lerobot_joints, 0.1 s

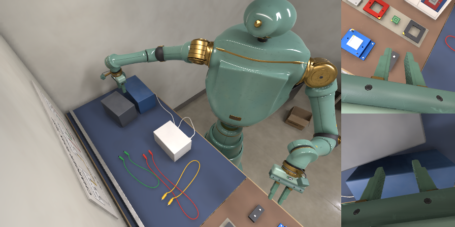R joints -42 50 65 79 101 -117 22, 102 -724 970, 0 0 -100, -48 -88 0, 50. L joints 22 32 -26 124 54 -103 62, 485 205 1015, 64 -11 -76, -17 -99 0, 24. Torso joints 418. Base. Camera 798 -79 1778, -58 -25 -77, -36 93 -3
{"right_j1.pos": -42.5, "right_j2.pos": 50.0, "right_j3.pos": 65.5, "right_j4.pos": 78.9, "right_j5.pos": 101.5, "right_j6.pos": -117.5, "right_j7.pos": 21.8, "right_grip.pos": 45, "left_j1.pos": 21.9, "left_j2.pos": 32.3, "left_j3.pos": -26.2, "left_j4.pos": 124.0, "left_j5.pos": 53.7, "left_j6.pos": -102.9, "left_j7.pos": 62.0, "left_grip.pos": 22, "t1.pos": 418.3, "forward.pos": 0.0, "left.pos": 0.0, "turn_left.pos": 0.0}

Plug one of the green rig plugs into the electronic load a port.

{"right_j1.pos": -41.9, "right_j2.pos": 49.5, "right_j3.pos": 64.8, "right_j4.pos": 78.4, "right_j5.pos": 100.0, "right_j6.pos": -116.7, "right_j7.pos": 20.7, "right_grip.pos": 45, "left_j1.pos": 21.9, "left_j2.pos": 32.3, "left_j3.pos": -26.2, "left_j4.pos": 124.0, "left_j5.pos": 53.7, "left_j6.pos": -102.9, "left_j7.pos": 62.1, "left_grip.pos": 22, "t1.pos": 418.3, "forward.pos": 0.1, "left.pos": 0.1, "turn_left.pos": 0.0}
